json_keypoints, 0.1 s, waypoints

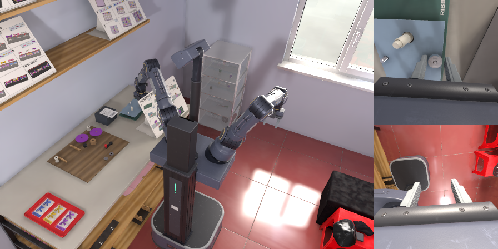R 296 -365 306, 0 0 -100, -1 -100 0, 62. L 344 609 50, 0 1 -100, 2 -100 -1, 35. Base. Camera -1192 -511 1441, 69 33 -64, 46 -89 4
{"right": {"points": [296.2, -365.1, 426.0, 296.6, -324.1, 306.0, 296.2, -406.1, 306.0]}, "left": {"points": [344.0, 608.7, 170.1, 344.6, 581.9, 49.9, 343.7, 636.8, 50.3]}, "base": [0.0, 0.0, 0.000]}

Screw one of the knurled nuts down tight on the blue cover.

{"right": {"points": [296.1, -364.9, 426.2, 295.8, -323.9, 306.2, 295.9, -406.0, 306.2]}, "left": {"points": [344.6, 608.9, 170.1, 361.5, 588.0, 49.9, 326.8, 630.7, 50.2]}, "base": [-0.1, 0.1, -0.001]}
